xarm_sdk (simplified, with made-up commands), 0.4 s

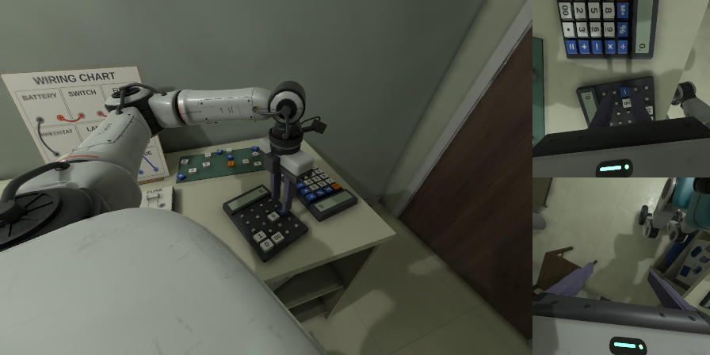R 300 -410 325, 0 0 -100, 0 100 0, 128. L 389 302 55, 0 0 -100, -9 -100 0, 35. Base. Head 49 40. Camera 126 64 434, 51 57 -64, 75 -66 0
right.set_servo_cartesian([300.4, -410.1, 324.8, 180.0, 0.0, 180.0])
right.set_gripper_position(850)
left.set_servo_cartesian([388.9, 301.9, 55.3, 180.0, -0.2, -5.1])
left.set_gripper_position(233)
base.move(0.0, 0.0, 0.0)
head.move(48.7, 40.1)

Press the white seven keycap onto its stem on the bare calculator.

right.set_servo_cartesian([300.3, -409.9, 324.9, 180.0, 0.0, 180.0])
left.set_servo_cartesian([409.9, 377.2, 72.2, 179.9, -0.2, -10.8])
base.move(-0.1, 0.0, 0.0)
